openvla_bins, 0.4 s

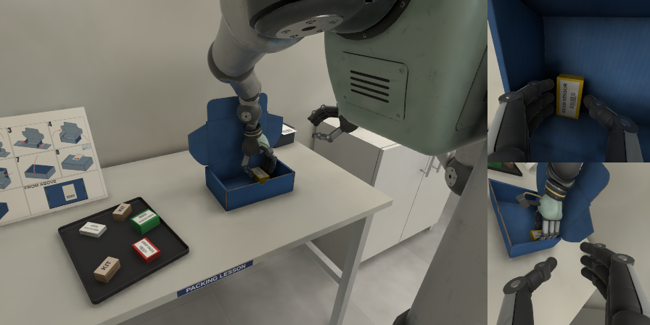R 243 -117 996, -80 20 56, 4 -92 39, 37, tips 0 -28 145, 23 26 147, 0 26 147, -23 27 146. L 56 28 1070, 17 81 56, -87 39 -31, 47, tips 0 33 145, 23 -31 147, 0 -31 146, -23 -31 147. Base. Camera 577, 2 -88 -48

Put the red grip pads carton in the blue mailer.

128 128 128 128 128 128 74 128 128 128 128 128 128 128 128 128 128 128 128 101 87 82 126 123 129 113 128 132 128 128 124 128 128 125 128 128 124 128 128 128 128
